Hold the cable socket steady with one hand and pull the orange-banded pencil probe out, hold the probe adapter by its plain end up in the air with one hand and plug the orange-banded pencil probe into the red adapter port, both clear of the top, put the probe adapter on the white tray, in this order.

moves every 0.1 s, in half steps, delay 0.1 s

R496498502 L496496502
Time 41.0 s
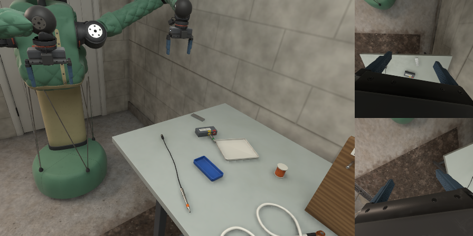C531 R395588437500600500591500542110e274550405 L510576541500600500591500542110e480512664

Le520522492
Le532548496
Le538562496
Le538564494
R498496500 Le538566492
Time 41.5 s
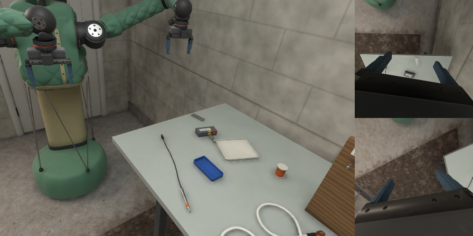C531 R395589437500600500591500542110e274550405 L510576541500600500591500542110e485523666

Le538568490
Le536566488
Le534562486
Le532560486
L498498502e530556482
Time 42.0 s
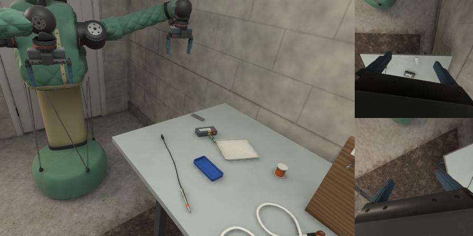C531 R395588437500600500591500542110e274550405 L510576541500600500591500542110e490535666

Le528554482
Le526552482
Le524548482
Le524546478
Le522542480
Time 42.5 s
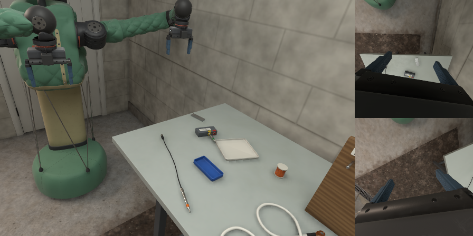C531 R395588437500600500591500542110e274550405 L510576541500600500591500542110e495548664

Le522546480
Le520538478
Le516532484
Le516530480
L496496500e516528480
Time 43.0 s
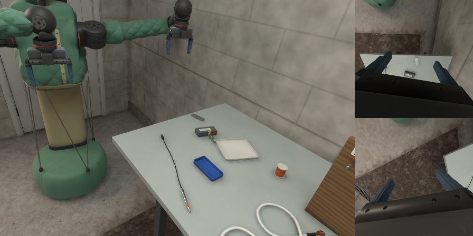C531 R395588437500600500591500542110e274550405 L510576541500600500591500542110e498557662

Le514524482
hold
hold
hold
R504498498500502498500 L498504482
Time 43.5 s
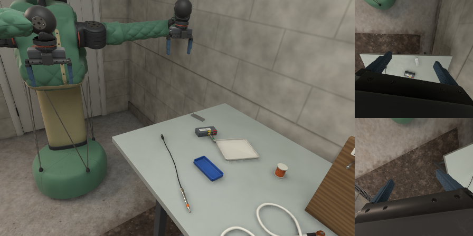C531 R395588437500600500591500542110e274550405 L510576541500600500591500542110e499561661

R514500494502502496496 L500512460498502500494
R524502488502502494500 L503522434
R532502484502504492491 L503530416498502498489
R542500480504506490500 L503536406
R546500480504506488496 L503534406498502498496
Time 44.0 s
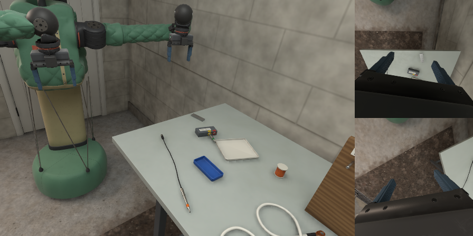C531 R402589433505600502592495539101e276552404 L511583525500600499591500541099e507566648

R550500480504506486500 L501534404496504498500
R552500478504508486495 L503534402496504498495
R552500476504508488500 L503532404e531536398
R552502476504508486495e534520500 L503534402498502498496e525536398
R554502475504506486500e538516502 L503532404496504498500
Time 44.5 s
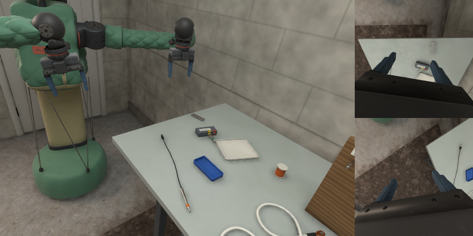C531 R417590427516599506593483533087e284557404 L513593498501600497592500539086e516576622

R552498476504506486496 L503536404496504498495
R554500475504508486500 L505534404
R554500475504508486495 L503534402496502498496
R552502476504508486500 L503534404496504498500
R554500475506508486495 L503534402496504498495e497528400
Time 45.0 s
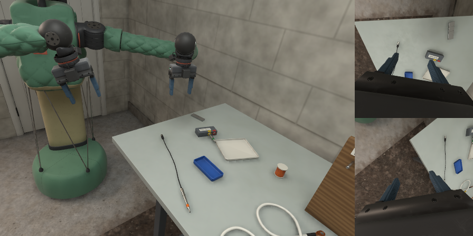C531 R434592418530595508592469524078e293562404 L515605468501600495594501535077e519588591

R554498475504506486500 L503534400e493526398
R554500475504506486496 L505534402496502498496e489528400
R554502475504508486500 L505536402496504496500e487526402
R552500476504508486495 L505534404496504496495
R552498476504508488500 L503532406
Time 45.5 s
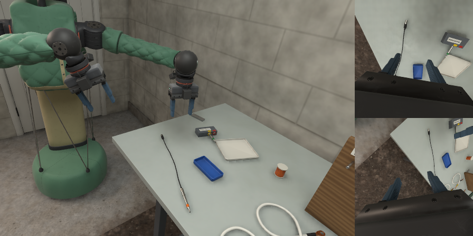C531 R448592411541591510589458517064e300565405 L516615443502600493594500533063e517592571

R552498476504508486495 L505530404496502498495
R552500476504508486500 L505534402496502498500
R552500474504508486496 L505534404496502498496
R554498473504508486500 L505534402496504498500
R554500475504506486495 L505532404496504498495e459506398
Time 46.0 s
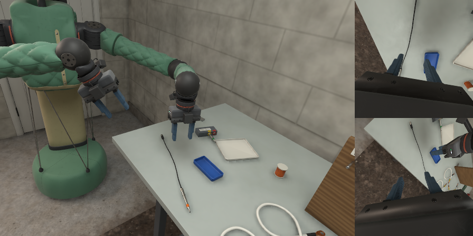C531 R463593404552585511584447509055e309570407 L518625415502600491595501531054e511597547

R554498475504508486500 L505534402e453502396
R552498478504508488496 L507532404496502496496
R548498478504506488500 L505530406496502496500
R544498480504506488497 L505530410496502498500
R536498482502506490500 L503524428496502498500
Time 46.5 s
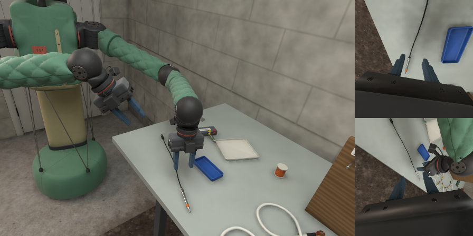C531 R478594397562578511578438501043e320574411 L519636388503599489596501528045e499598521

R530496486502506490500 L501514448496502496497
R522494492 L504506470
R514496496500502496500 L502500486
L500496496
hold
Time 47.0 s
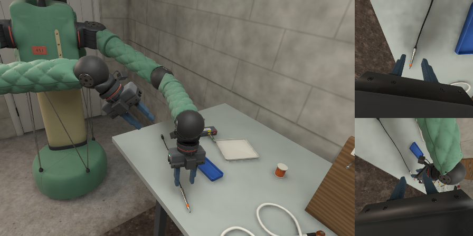C531 R486594393567574510574433497043e326577413 L520640377504599487596500527042e490597508

L498496500
hold
hold
hold
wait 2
R494492502 L496492504
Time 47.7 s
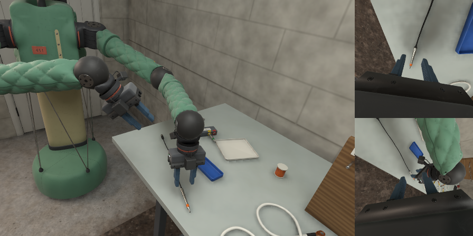C531 R486594393567574510574433497043e326577413 L520640376504599487596500527042e490597508

L496490504
R496492504 L496492504
hold
hold
hold
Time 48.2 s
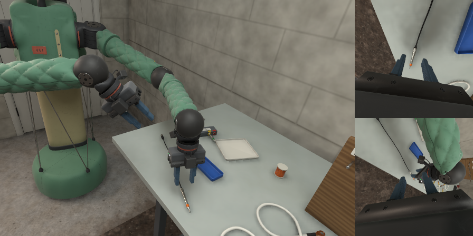C531 R485594393567574510574433497043e326576413 L520640377504599487596500527042e491597509

L496510500
L496524502500500500497
L498536502
L500540502500500500492e478514476
L498534502e478512476
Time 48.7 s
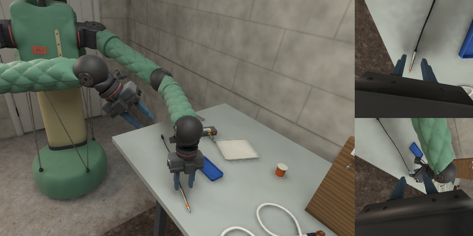C531 R485594393567574510574433497043e326576413 L520647377504599487596500527031e490600509

L498524502500500500497e478508476
L496512502e476510474
L496504502e478506476
hold
L498498502
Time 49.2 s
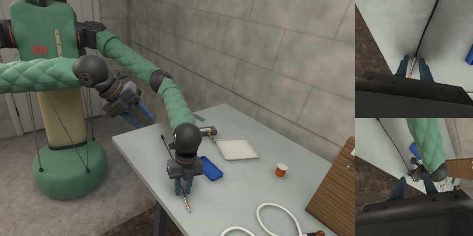C531 R485594393567574510574433497043e326576413 L520652377504599487596500527028e489602509

hold
L498498502500500500472
hold
hold
hold
R496496500
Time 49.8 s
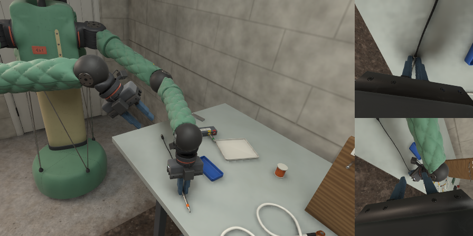C531 R486594394567574510574433497043e326576413 L521652377504599487596500527010e489601509

hold
hold
hold
hold
hold
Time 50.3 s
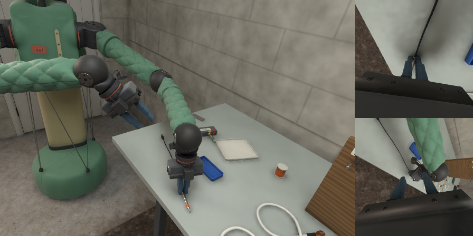C531 R485594393567574510574433497043e326576413 L521652377504599487596500527010e489601508

L496482504498502500500
L494464508496504500500
L488448520492512500500
L482444534490520500500
L482442544486524500500
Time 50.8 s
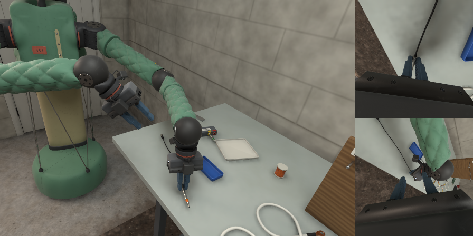C531 R486594393567574510574433497043e326576413 L519646379503599484597501523010e493601513

R498498502 L480440544484528502500
R506504502 L478442544486530502500
R516512504500500500497 L478444542486528500500
R528520504 L478442544484528500500e524498548
R538526506 L478440546484528502500
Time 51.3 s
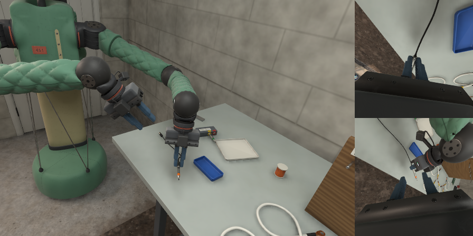C531 R487595394567574510574433497043e328577414 L514631391497595470600502497010e504602532

R540528508 L478440546484528502500
R538526506 L478442544486528502500
R526520504 L480452536488524500500
R516510504 L484464526492516500500
R506504500500500498497 L490476516494510500500
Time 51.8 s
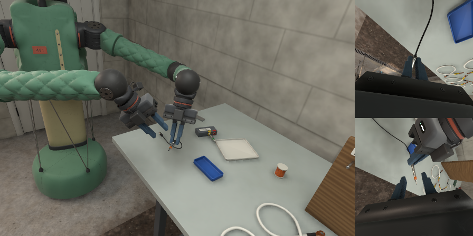C531 R498603395567574510574433497040e338580419 L509617402488591459596500472010e510600547

R502500502 L494486508496506500500
R500498502 L498492504
hold
hold
R498496502
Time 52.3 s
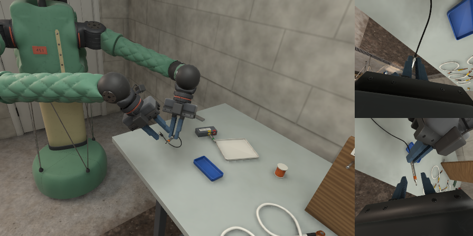C531 R500604395567573510574433497037e340581420 L508614405485589457594500467010e511600550

hold
R496496502 L496496502
hold
hold
hold
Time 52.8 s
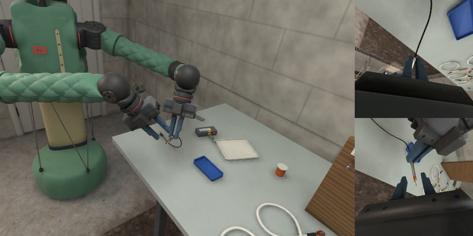C531 R500605395567573510574433497037e340581420 L508615405485589457594500467010e511600550

hold
hold
L498496500
hold
L496494500
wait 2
R508508502
R520522504500500500492
R524530506
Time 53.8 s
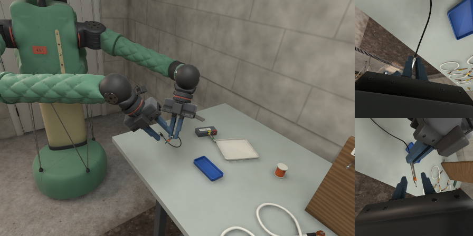C531 R502606395567573511574433497037e341581420 L508614404486589457594500467010e511600549

R522526504500500500489
R514516504
R504504502
R498498502
R498498502500500500474
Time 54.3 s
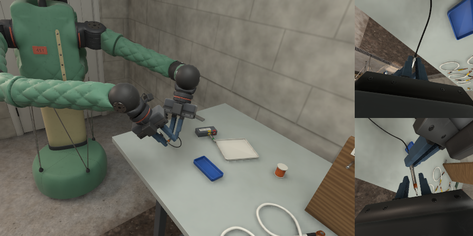C531 R506612395567573511574433497026e347584424 L508614404485589457594500467010e511600549

hold
hold
L498496500
R496496502
L498496500500500500500
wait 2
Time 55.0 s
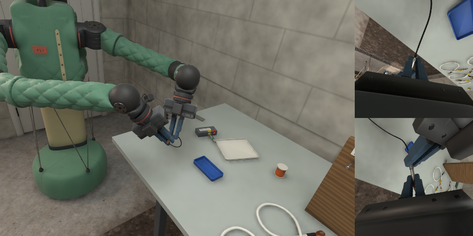C531 R507612395567573511574433497007e347584424 L508615404485589458594500467010e511600549

R494492496
R490490488
R486486478 L498496502
R480484472
R464486484
R448492507
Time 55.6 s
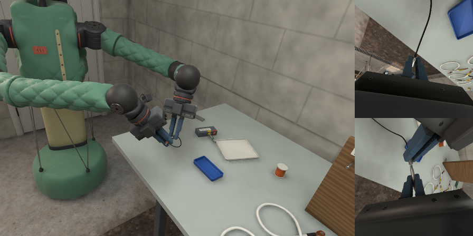C531 R505611391567574511574433497007e347583424 L508615404485589457594500467010e511600549

R436496521
R432498531
R446498529
R462498522500500500500
R480498514
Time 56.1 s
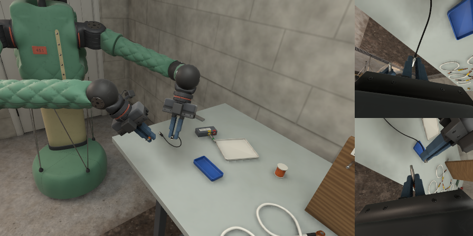C531 R490611396567573510574433497007e329585415 L508614404485589458594500467010e511600549

hold
L498496502
hold
hold
hold
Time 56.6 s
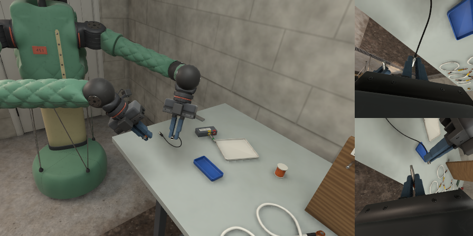C531 R488611398567573510574433497007e326586414 L508615404485589458594500467010e511600549

L500506492502494500500
R498496502 L506518482506488500500
L510530472510482500500
R496496500 L514540464514476498500
L516548460516472498500
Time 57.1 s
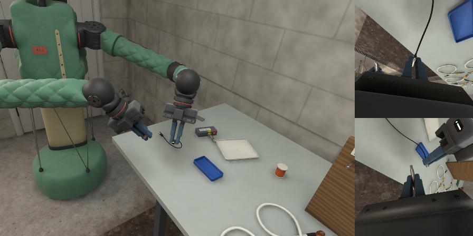C531 R488611398567573510574433497007e326586414 L510619400488591460597502475010e509601545

L516550458516472498500e467502426
L516550458516472498500e463500422
L518548458516470498500e457504418
R498496502 L518550458516470498500e453502412
L518552456516470498500
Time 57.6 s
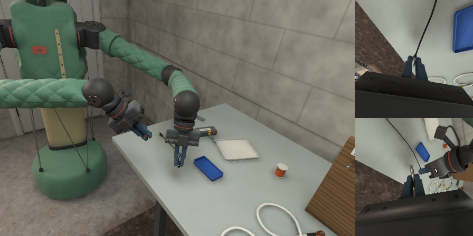C531 R488611398567573510574433497007e326586414 L516635387499597475600503505010e500601524

L516548460514472498500
L512546466512474498500
L508540476508482498500
L504532486504492498500
L502520494
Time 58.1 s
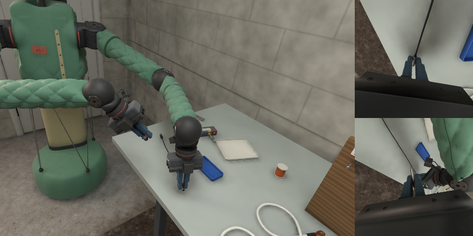C531 R488611398567573510574433497007e326586414 L520648378503599486597500526010e491601510

L498510498
hold
L496498500500500500518
hold
hold
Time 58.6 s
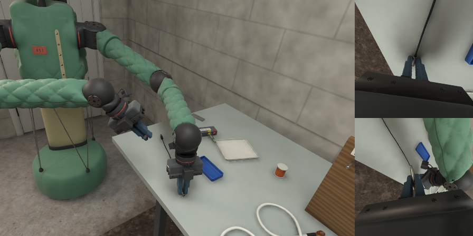C531 R488611398567573510574433497007e326586414 L520652377504599487596500527010e489602509

hold
hold
hold
hold
hold
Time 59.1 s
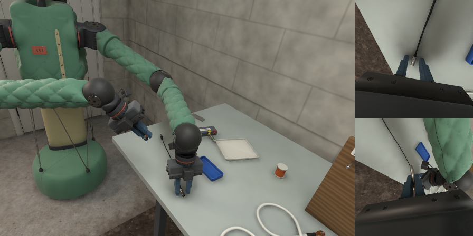C531 R488611398567573510574433497007e326586414 L520652377504599487596500527028e489602508

L498478502500500500503
R496496502 L498456504500498500508
R496498504502500502500 L502436518500492500500
R494500506504502504500 L506432534500484500510
R494502510506504506500 L511450552498474498500e524488528
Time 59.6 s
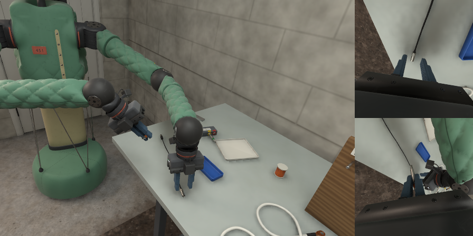C531 R488611398567574511574433497007e327586414 L521644378504599487596500529036e491599510

R492504512508504508500 L513478564500468498503e526502542
R490508516510506512500 L517492570500466500500
R488512516512508514500 L517496568500466500503
R490512518514508514500 L517496570500464498500
R488512520514506514500 L513496570500466498504
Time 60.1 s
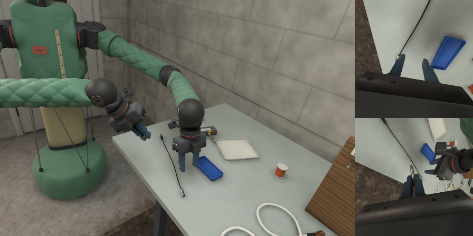C531 R486614401560579514580441487007e328585414 L525638395509599488583499556045e501600526

R488512520512506514500 L515494570500466500500
R488512520512508514500 L515496570500466500503
R488512520514508514500 L515496570500466498500
R488510518514506514500 L515496570500466498503
R488510518512506514500 L515494568500466500500e512504542
